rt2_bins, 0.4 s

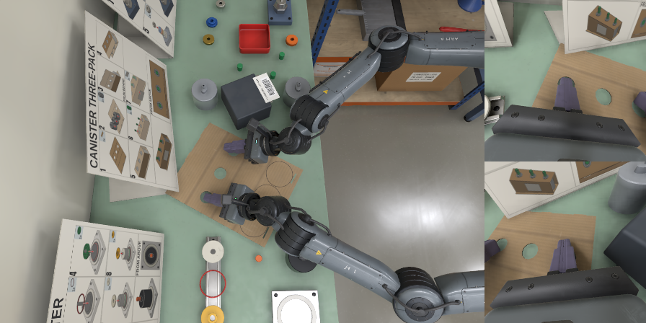R 768 -90 18, 81 -10 -58, -13 -99 0, 0. L 817 62 19, 77 -25 -59, -30 -95 1, 0. Base. Camera 746 270 954, -2 -32 -95, -100 -3 3

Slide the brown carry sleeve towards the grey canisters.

0 131 130 128 128 128 128 241 127 131 128 128 128 128 255 128 128 128
